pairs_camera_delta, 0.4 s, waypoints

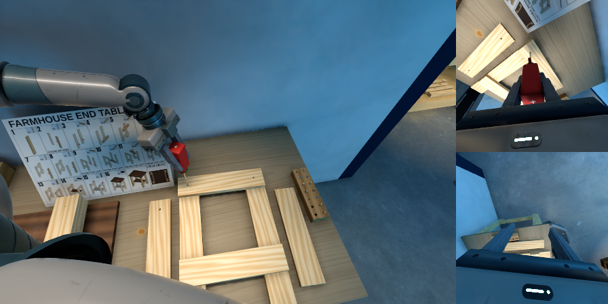R 512 107 458, 1 60 80, -12 79 -60, 94. L -147 29 710, 29 65 70, 33 -75 57, 42. Base. Head 19 53. Camera 802, 0 -60 -80

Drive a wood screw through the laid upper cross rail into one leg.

R: position x=+0 y=+0 z=+0 | L: position x=+2 y=+0 z=+3 rotation rx=-0.2 ry=+0.0 rz=+0.1 grip=-10 | base forward=+0 left=+0 turn_left=+0.0
